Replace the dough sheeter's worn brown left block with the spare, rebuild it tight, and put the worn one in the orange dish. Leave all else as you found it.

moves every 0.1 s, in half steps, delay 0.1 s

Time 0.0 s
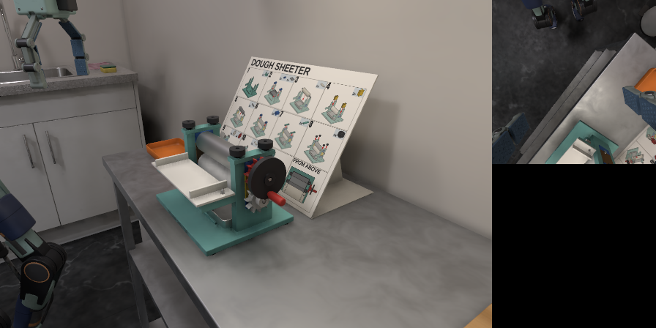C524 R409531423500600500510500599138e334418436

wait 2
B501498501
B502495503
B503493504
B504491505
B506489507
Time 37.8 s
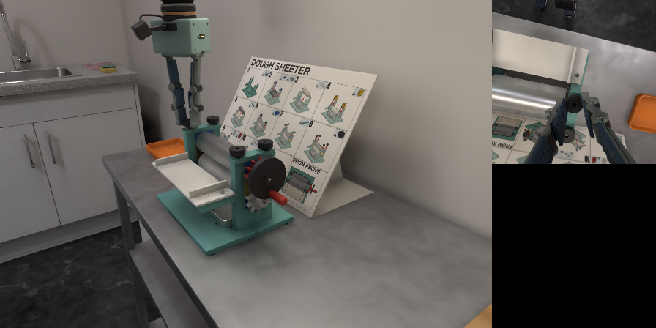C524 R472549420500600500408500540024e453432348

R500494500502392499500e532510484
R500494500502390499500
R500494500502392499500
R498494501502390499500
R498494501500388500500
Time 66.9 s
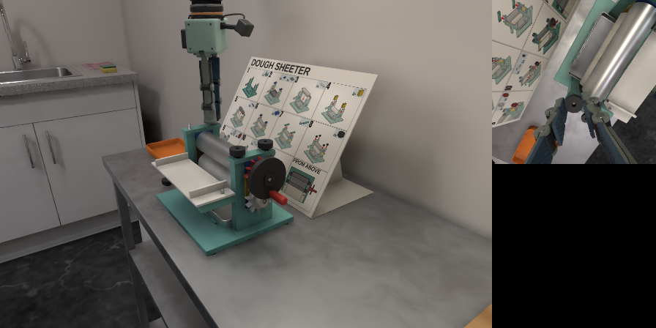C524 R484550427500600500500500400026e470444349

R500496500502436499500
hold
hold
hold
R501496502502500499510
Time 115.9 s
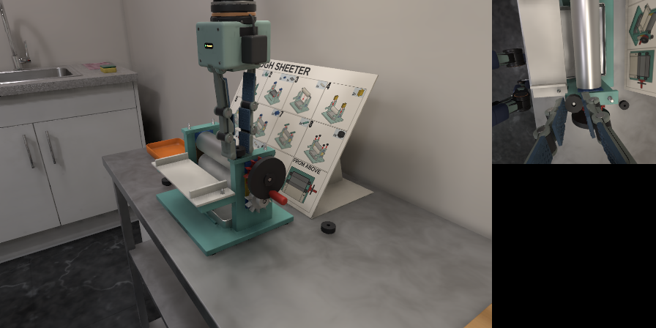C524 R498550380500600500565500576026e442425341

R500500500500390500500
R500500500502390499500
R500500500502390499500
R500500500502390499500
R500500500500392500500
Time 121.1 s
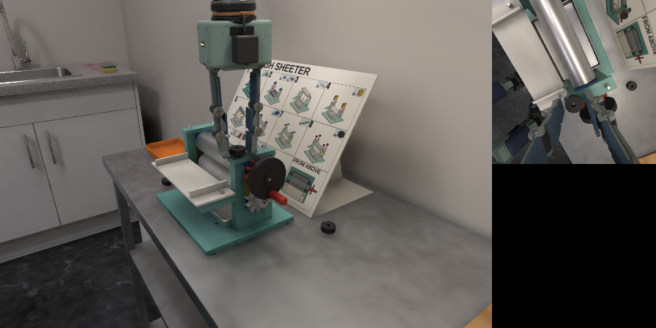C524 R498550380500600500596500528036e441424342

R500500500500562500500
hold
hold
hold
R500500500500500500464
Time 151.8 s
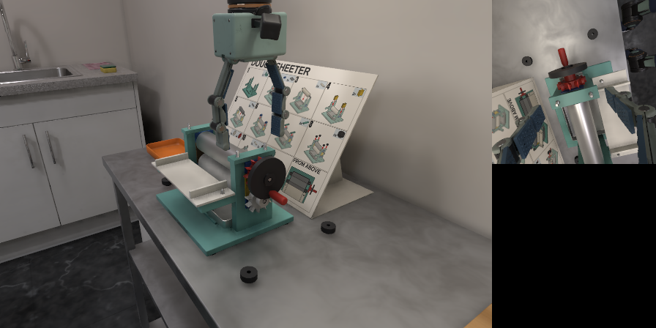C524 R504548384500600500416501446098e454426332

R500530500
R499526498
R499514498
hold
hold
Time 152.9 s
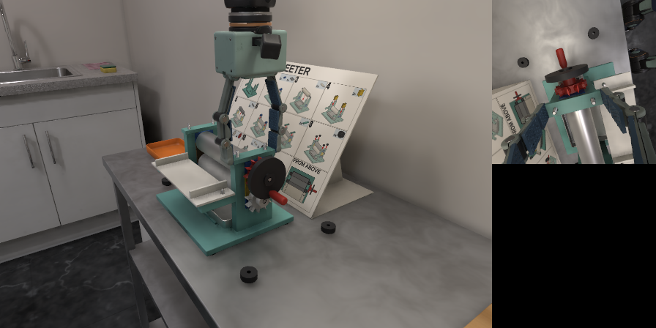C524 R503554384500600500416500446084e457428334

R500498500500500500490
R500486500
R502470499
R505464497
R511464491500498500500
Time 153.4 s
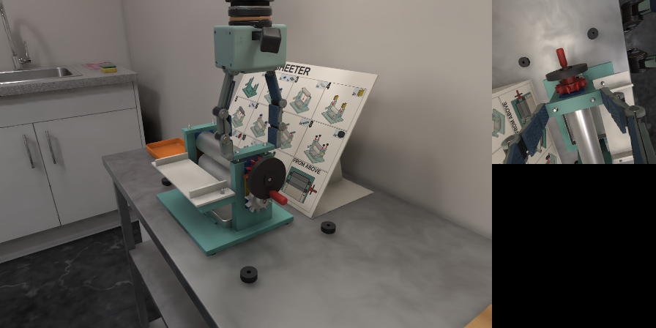C524 R503551384500600500416500446084e456427333

R530466476500496500500
R550468458500494500500
R567480444500492500500
R574498440500490500500
R572522441500488500500
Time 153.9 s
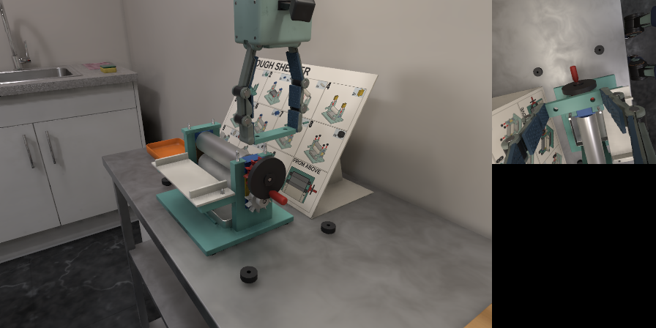C524 R515542373500600500419500441084e458427327

R563546449500490500500
R553570459502490499500
R540586468501488497500
R527596478501488497500
R517596486499490498500
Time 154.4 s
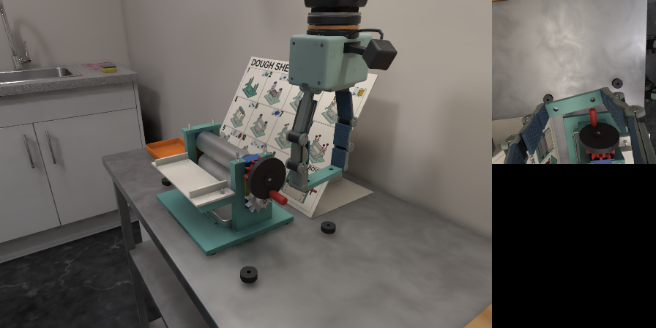C524 R530560361499600500426500433084e473436325

R511598491499490498500
R507598496502490499500
R503584496502492499500
R501568497502494499500
R500550500
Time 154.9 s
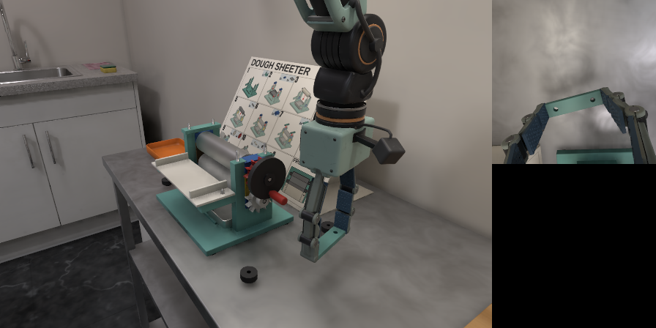C524 R532585359499600501432500426084e485450328

R500532500
R500514500
hold
hold
R498502501500500500514
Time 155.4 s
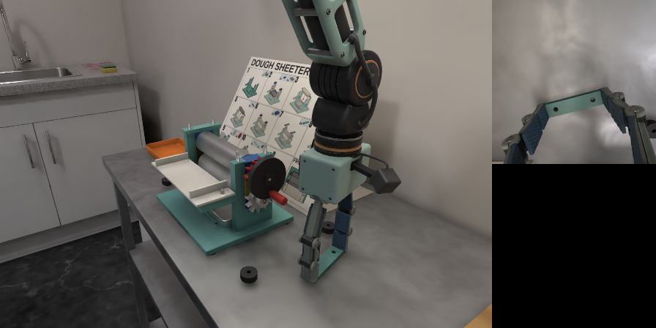C524 R532591359499600500433500426084e487452329

hold
R500502500
hold
R500488500
R500470500
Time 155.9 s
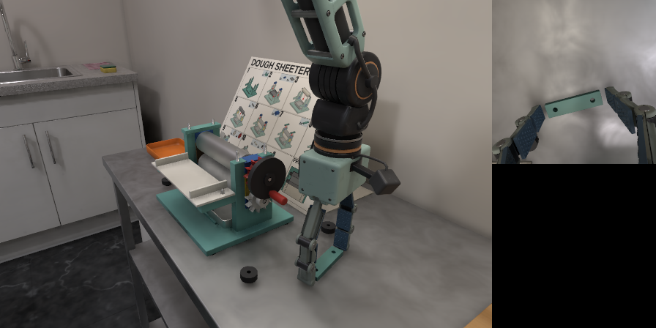C524 R532591359499600500433500426098e487452329

R498446501
R497426502
R495412507
R490404510500500500500
R484404516
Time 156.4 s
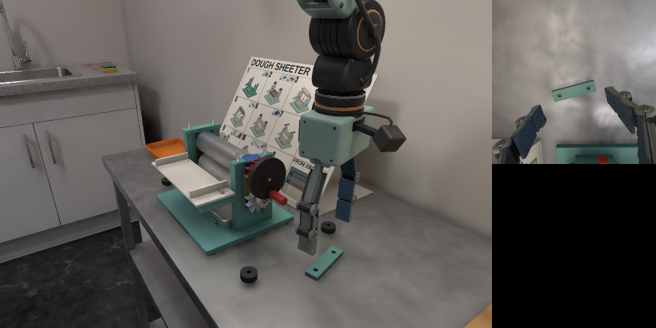C524 R531575360500600501433500426098e479443326

R477402524
R466412533
R454420544
R444436555499504503500
R438452565498512501500
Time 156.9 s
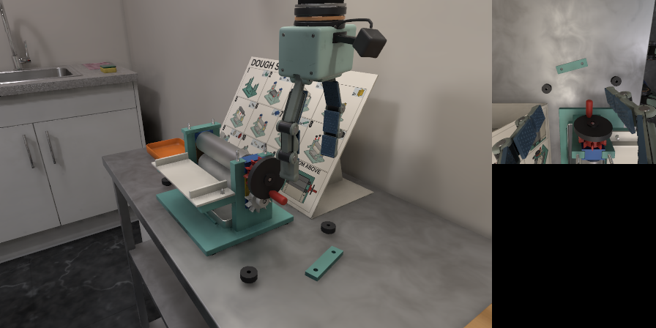C524 R524550367500600501433501426098e465430325

R435468571498522501500
R432480575498536501500
R432488579500534500500
R434494578500518500500
R433500577
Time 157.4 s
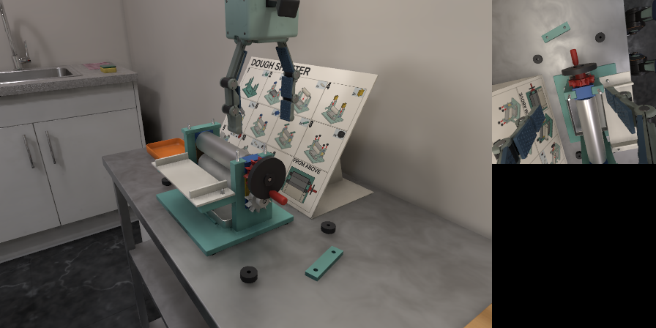C524 R506541388501600500418500443098e455427332

R432506579
R432510579501500502500
R434512578
R435516576
R441518570
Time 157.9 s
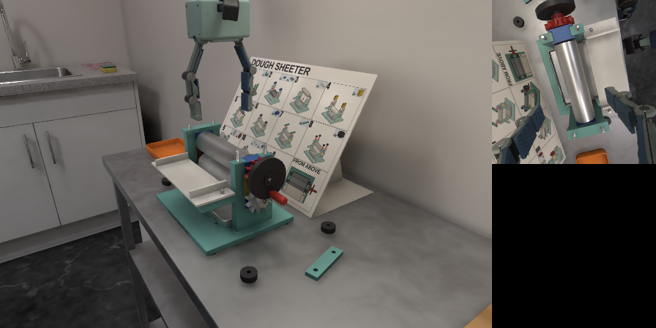C524 R488543410500600499416500446098e452429343

R452520557
R469520538
R482516521
hold
hold
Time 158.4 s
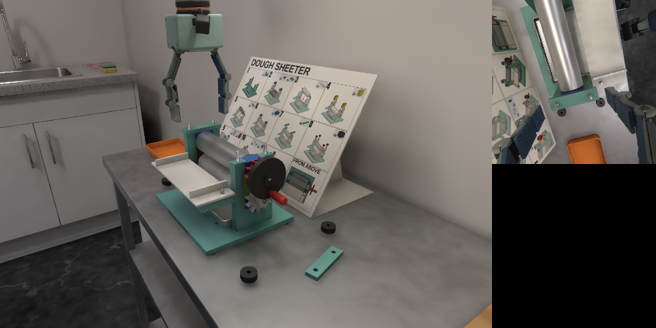C524 R478548423500600499416500446098e452434353

hold
hold
R500512500
R500524500
R500528500
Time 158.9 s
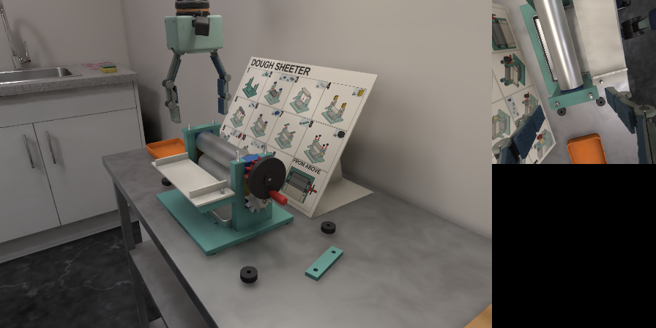C524 R478549424500600500416500446098e452434353

R501522502
R500514500
hold
hold
hold
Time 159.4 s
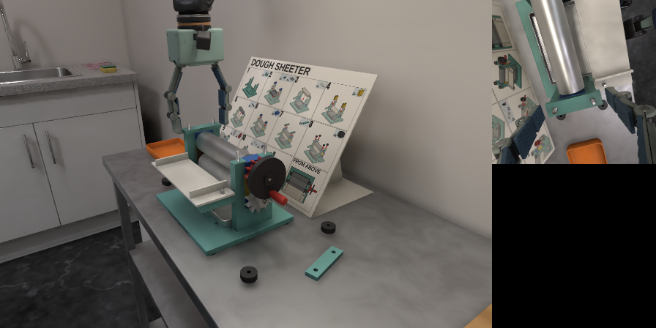C524 R478554424500600500416500446098e453436354

R500500500500500500460
R500500500500500500460
R500500500500500500460
R500500500500500500460
R500500500500500500490
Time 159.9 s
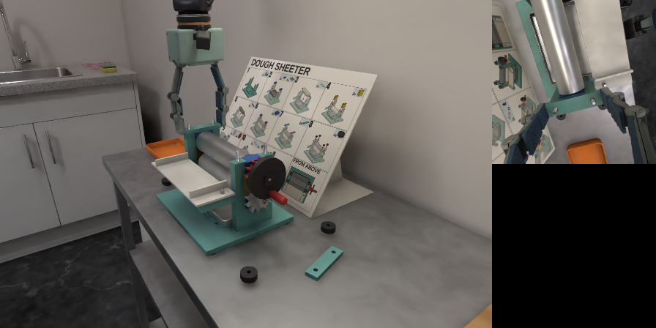C524 R478554424500600500416500446084e453436354

R500500500500500500490
R500490500500500500490
R500474500
R497464504
R492466511
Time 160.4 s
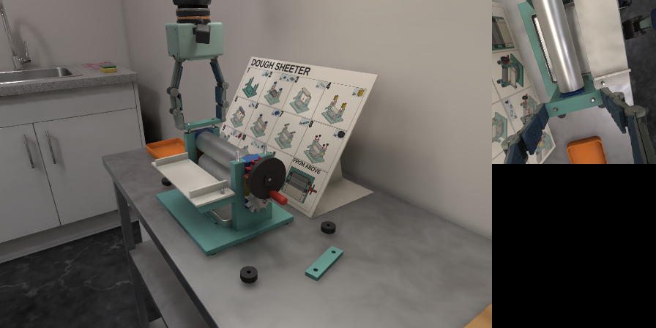C524 R478549424500600500416500446084e452434353

R479484532
R463508553
R455536567
R452558570
R456576564
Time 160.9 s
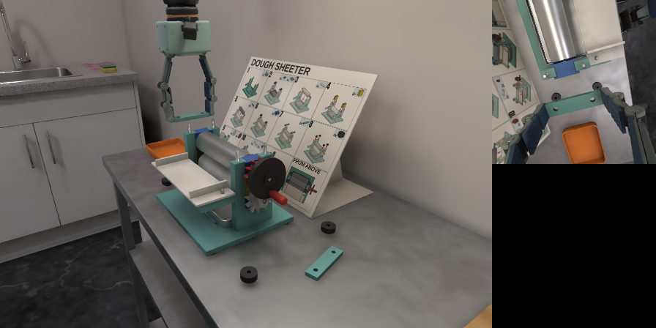C524 R469552436500600499416499446084e451439361

R458588560
R463594553
R470596544
R476596534
R482590526504500500500
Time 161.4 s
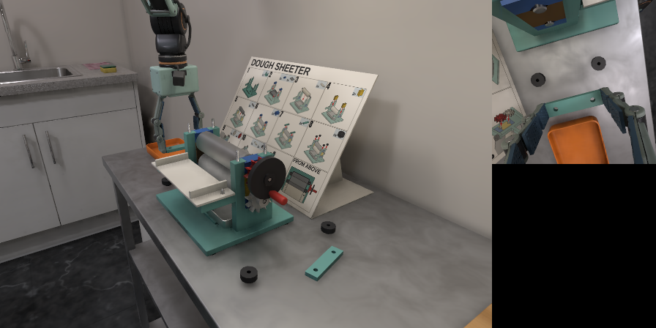C524 R460577451500600499416499446084e450456378

R490572515
R497548506
R501526502
hold
hold
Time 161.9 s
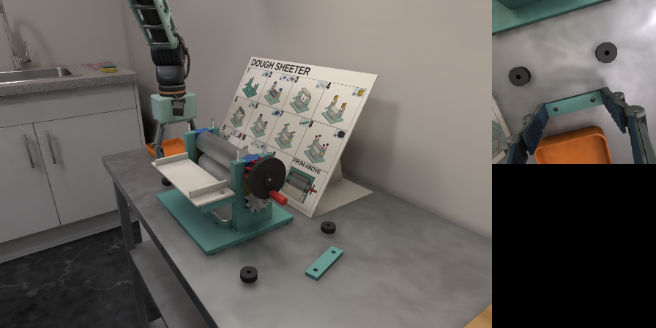C524 R458591454500600500416500445084e450467385

R502504499500500500514
hold
hold
hold
hold
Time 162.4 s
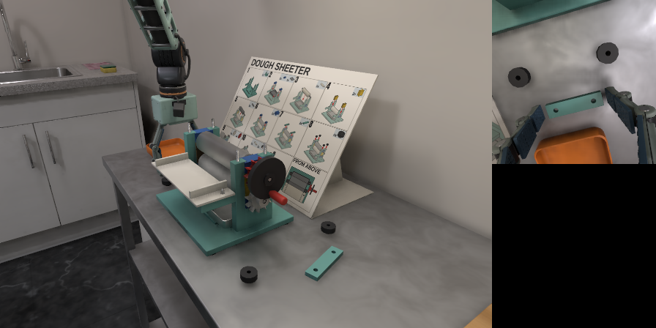C524 R458592454500600500416500445098e450467385

hold
R500488500
R501468497
R506442490
R515420478
R523408467
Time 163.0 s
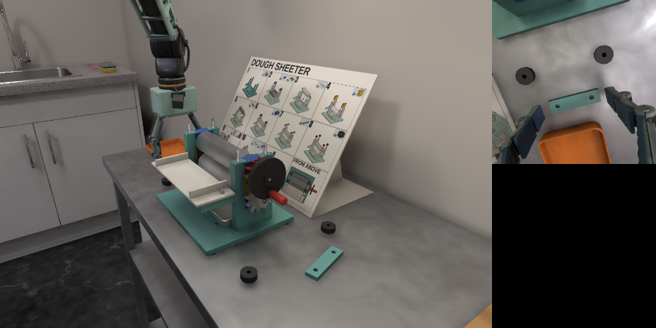C524 R459582452500600501416501446098e450459380

R528406457
R534406451
R539410446
R542418440
R545424433496500500500
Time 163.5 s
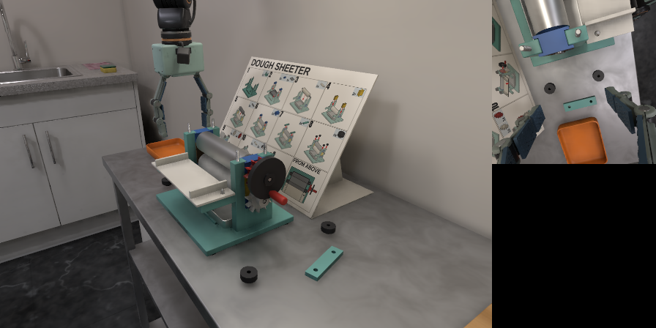C524 R467559441500600501416501446098e451444366

R549436429
R553456427
R544482439
R528506459
R514516480
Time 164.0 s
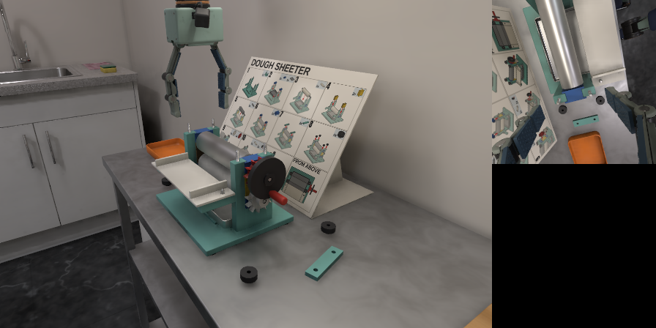C524 R479545422500600500416500446098e452432350

hold
hold
hold
hold
R500520500500500500460
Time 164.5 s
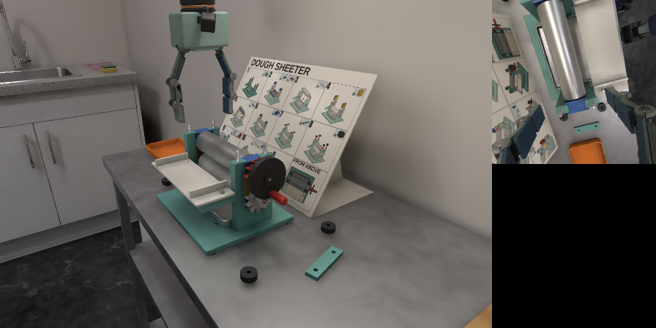C524 R480547419500600499416500446098e452432349

R501540497500500500460
R501546497500500500460
R500540500500500500462
R499522503
R497508504
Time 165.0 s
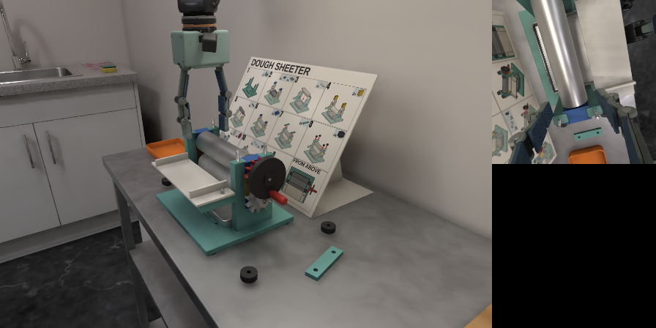C524 R481555419500600499416500445065e455435352

hold
hold
R498498501502500499490
R498498501502500499490
R499500503500500500492
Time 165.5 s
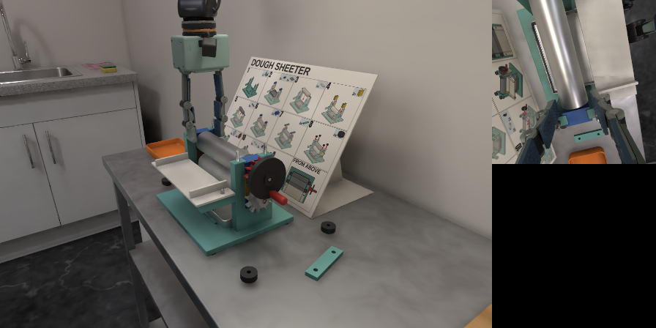C524 R480556419501600500416500446044e455435353

hold
R499490503
R499472503500500500497
R498456501
R498448501
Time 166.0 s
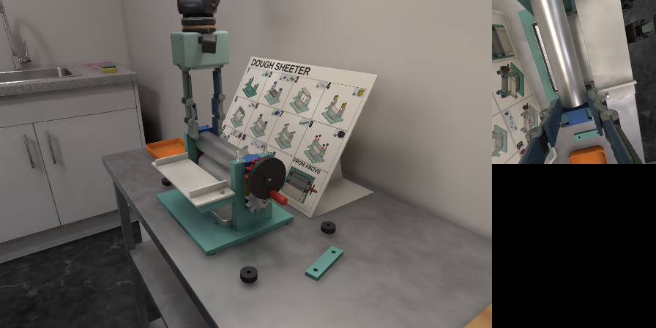C524 R481554419500600499416500446042e454435352

R492454502501496502500
R481468506501490502500
R456486516500472500500
R426504523500446500500
R412526527500426500500
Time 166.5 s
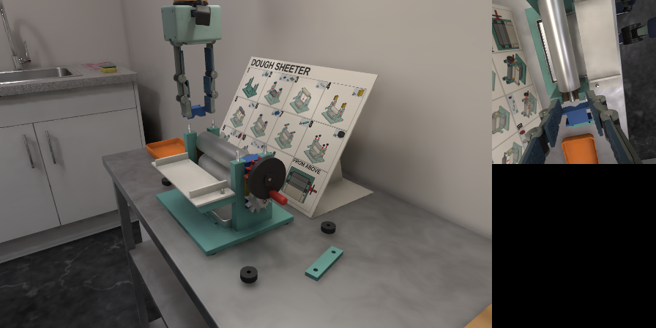C524 R473544422500600500426500432042e450431350

R414548528500418500500
R422572525500414500500
R438590521501414502500
R457600513501416502500
R473604509503416501500
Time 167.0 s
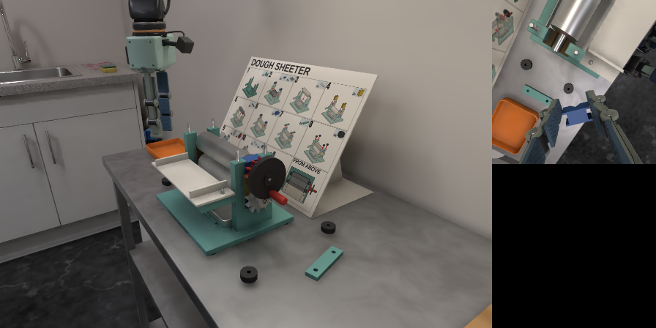C524 R453562429500600499497499400042e454441361

R482602505503422501500
R490592503502432499500
R497574502502452499500
R500550500
R502526499501496502500
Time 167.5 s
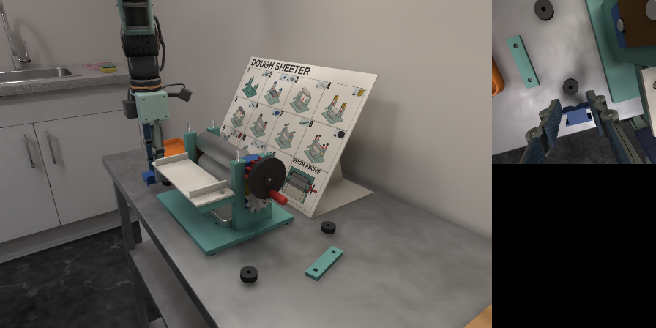C524 R449587431500600499554499416042e461455371

R500510500
hold
hold
R500504500500500500515
hold
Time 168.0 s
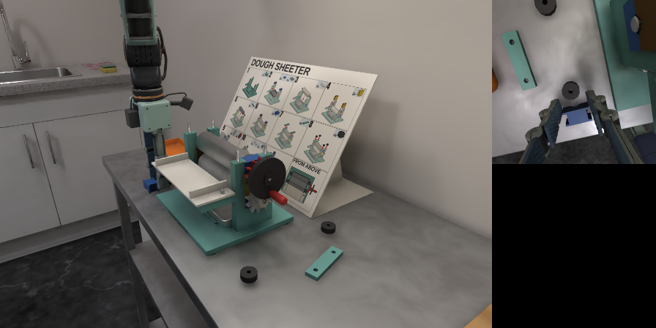C524 R450588431500600500555500416042e461455371

hold
R499498498502502499500
hold
hold
R501490502
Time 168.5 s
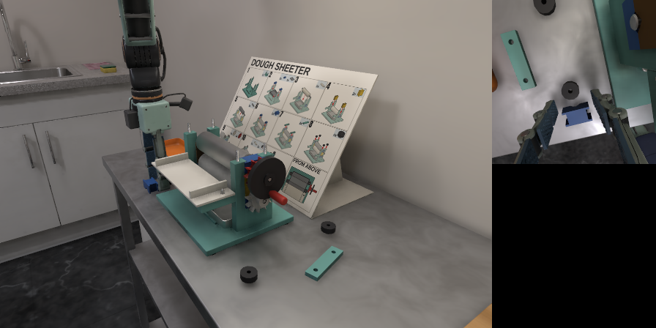C524 R449589430500600500554500416057e461455371

R500472500
R502446499
R505426497
R509410492e489448456
R516404484
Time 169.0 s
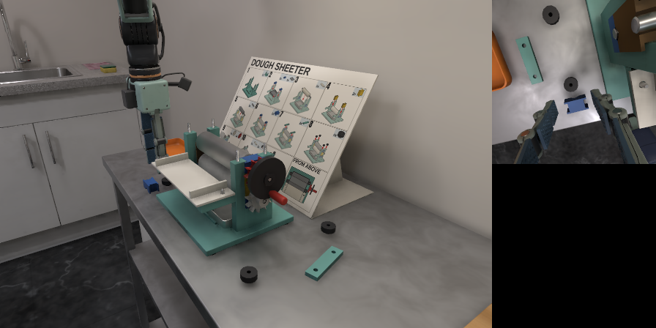C524 R450576430500600501554501416057e460449366

R528402477498512501500
R541414468498536501500
R551422460498556501500
R559428453498568501500
R566442449498572501500
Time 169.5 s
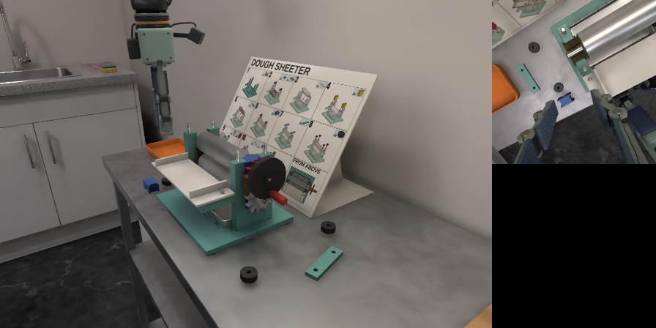C524 R462549420500600501519501402057e454431346

R574456444498574501500
R579470440497574499500
R583482439497574499500
R581494440498572501500
R584502437498574501500
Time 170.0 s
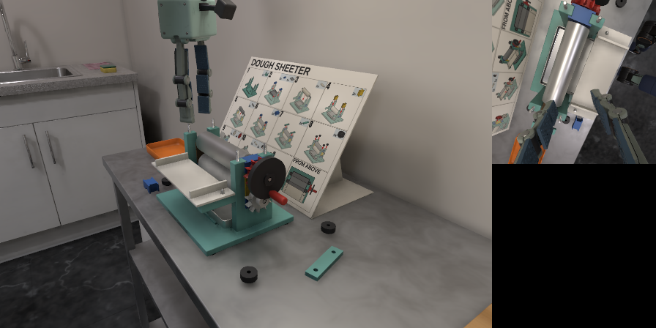C524 R480542405500600500457500410057e451426337

R582508438499570498500
R573516443499562498500
R559520453499546498500
R541520470499520498500
R522516483
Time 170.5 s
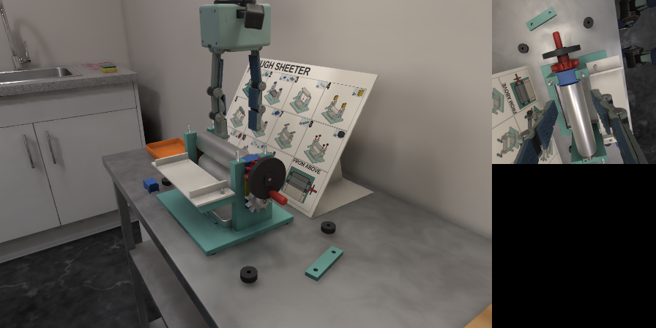C524 R499545389500600500416500446057e453426332

hold
hold
R500500500500500500500
hold
hold
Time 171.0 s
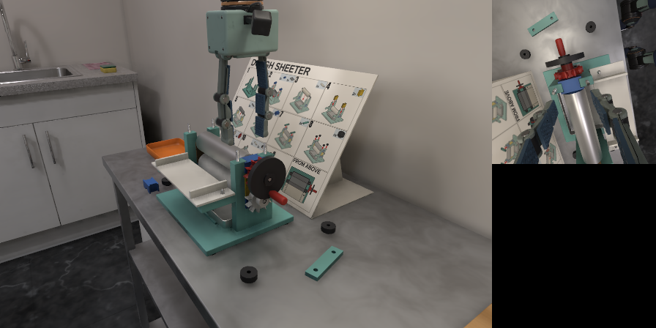C524 R501547388500600500416500446057e455427332

R498520501500500500497
R497540502
R499546503
R499538503
R501522497
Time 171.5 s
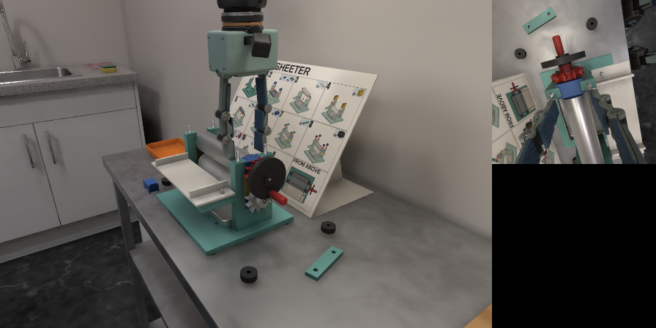C524 R501555388500600500416500446054e459430335

R503508496
R503500496
hold
hold
R501500497500500500486
hold
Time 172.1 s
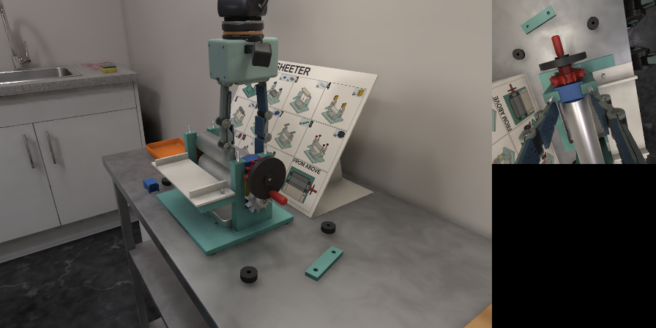C524 R501556388500600500416500446054e459430335

hold
R502500499
R502490499
R502474499
R501460497
